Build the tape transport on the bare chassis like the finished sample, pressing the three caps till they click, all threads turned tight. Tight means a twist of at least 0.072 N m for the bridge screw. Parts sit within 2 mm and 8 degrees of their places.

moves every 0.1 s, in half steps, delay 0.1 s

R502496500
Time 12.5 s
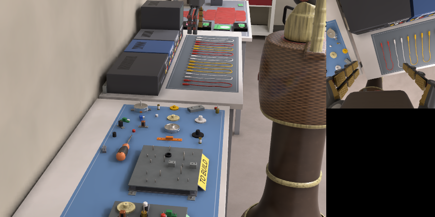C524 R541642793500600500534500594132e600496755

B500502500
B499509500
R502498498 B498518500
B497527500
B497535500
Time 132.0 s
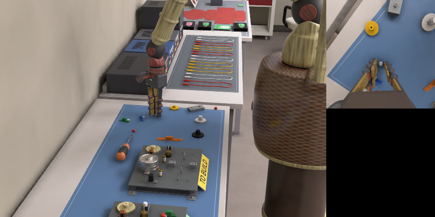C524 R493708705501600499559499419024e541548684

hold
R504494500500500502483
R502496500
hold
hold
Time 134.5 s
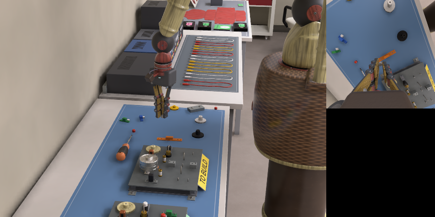C524 R501686652500600501584501445011e548523648

R520500377498476500500
R518504385498476500500
R515510403496480498500
R514516425496486498500
R508520454498492500500
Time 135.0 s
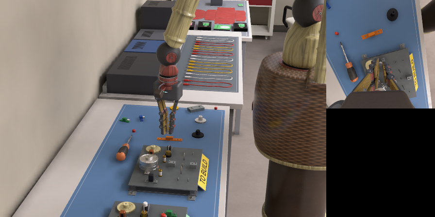C524 R505688621500600501593500464011e550524629

R505520478498496502500
R504514494
R504508500
hold
R502500500
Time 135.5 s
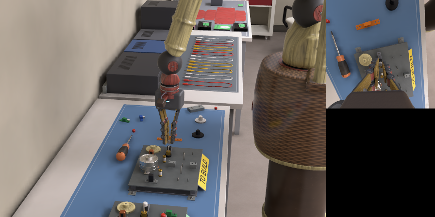C524 R506693615500600500595500467011e548528625

hold
hold
hold
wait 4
R504498502
R504500502
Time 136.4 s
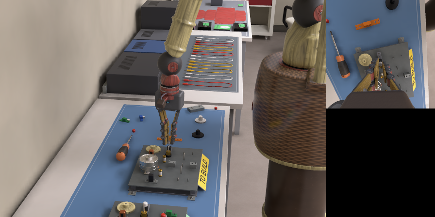C524 R506693614500600500595500467011e548528625

R502502502
hold
R502500500
R504500500
R504502502
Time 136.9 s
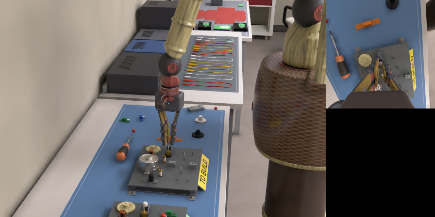C524 R506694615500600500595500467011e547529625

R502502502
R502502502
R502502500
R504500500
hold
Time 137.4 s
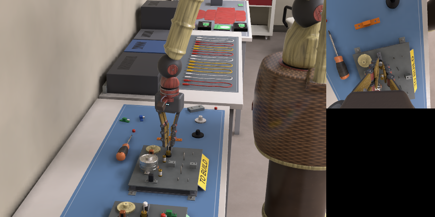C524 R506695615500600500595500467011e547530625

hold
hold
R502498502
R502500502500500500510
R502498502500500500507
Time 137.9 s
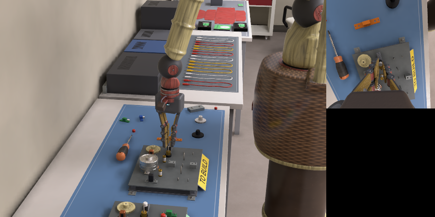C524 R506696614500600500595500467011e547530625

hold
hold
hold
hold
hold
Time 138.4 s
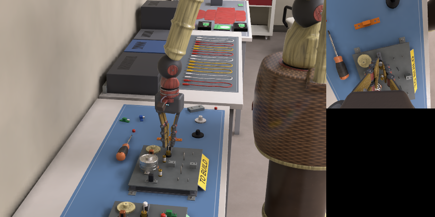C524 R506696615500600500595500467012e546530625

hold
hold
R504486500
R504476500500500500482
R502478500
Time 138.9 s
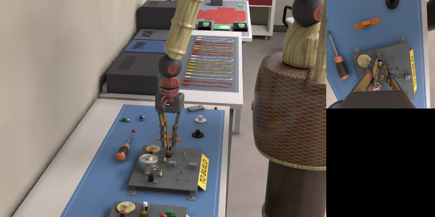C524 R506695615500600500595500467018e547530625

hold
hold
hold
hold
hold
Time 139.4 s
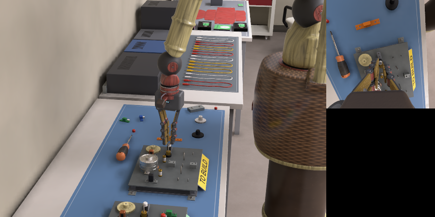C524 R506693614500600500595500467007e548528625

hold
hold
R500500504
R498506506
R498512504
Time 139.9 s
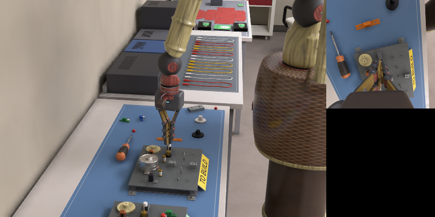C524 R505693615500600500595500467000e548528625

R500516502
R504518502
R506526502
R506528502
R506530502
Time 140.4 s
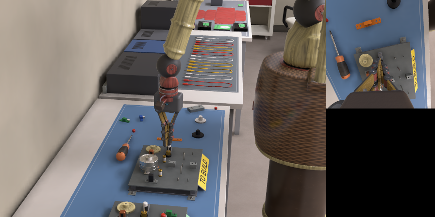C524 R505695615500600500595500467000e546531625

hold
hold
hold
R508512502
R508494504500498500519
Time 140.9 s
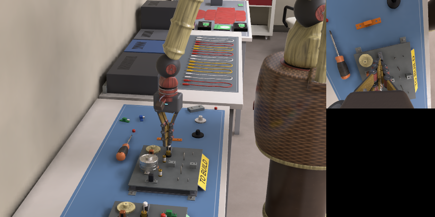C524 R505695615500600500595500467000e546531625

R506472510
R507454522500496500500
R511452557500490500500
R513464595500484500500
R512482621500480500500
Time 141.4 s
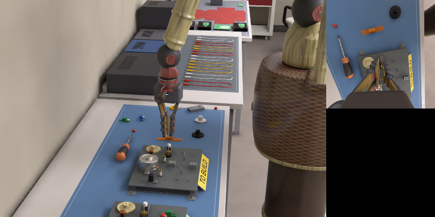C524 R506688623501600500596499473012e549524629

R510492629500478500500
R510498631500476500500
R510498629502476500500
R512498629502476500500
R512496629502476500500
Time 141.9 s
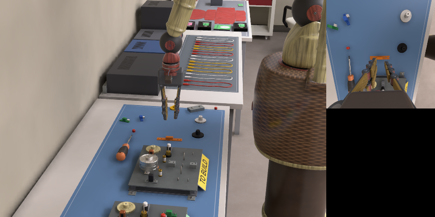C524 R508686656501600499600499493025e551522650

R512498631502476500500
R512498633502476500500
R512498633502476500500
R510498631502476500500
R510500631504478500500
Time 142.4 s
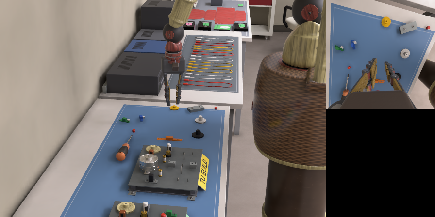C524 R511686690500600499599500515025e554523672

R510504629504478500500
R510516623502478500500
R509534611502480500500
R506550580502484500500
R504558550502490500500
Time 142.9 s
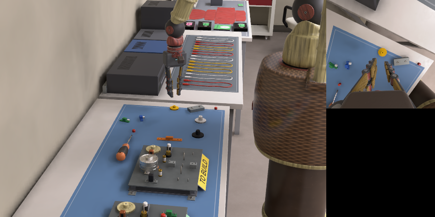C524 R513692721500600499594500533025e556530691

R503548522
R502532506
R500516498
R502506496
R502502498
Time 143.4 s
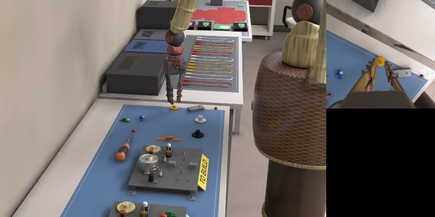C524 R513702726501600499593500536025e554540697

hold
hold
hold
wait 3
R500498496
hold
